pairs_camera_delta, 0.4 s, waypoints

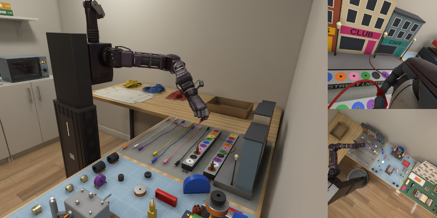R 180 46 902, 24 88 41, 32 32 -89, 1, tips 15 29 91, 15 49 92, 6 37 53, -9 36 47, -18 36 43. Base. Camera 490, 3 -94 -35

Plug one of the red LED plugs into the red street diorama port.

position x=+125 y=-4 z=+33 rotation rx=+3.4 ry=+21.5 rz=-15.7 grip=-1 thumb thumb_x=+2 thumb_y=+17 thumb_z=-10 index index_x=+4 index_y=-16 index_z=-11 middle middle_x=+0 middle_y=+0 middle_z=+0 ring ring_x=+0 ring_y=+0 ring_z=+0 little little_x=+0 little_y=+0 little_z=+0 | base forward=+0 left=+0 turn_left=+0.0
